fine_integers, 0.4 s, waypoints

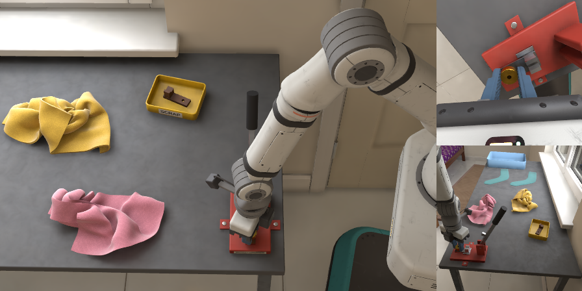R 457 160 44, 0 0 -100, -20 -98 0, 26. Camera 325 853 1426, 15 -54 -83, -97 -24 -2
45659,16026,4369,31240,-3142,6,2583

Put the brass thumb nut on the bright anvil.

45669,16024,4244,26689,-16537,-7,0
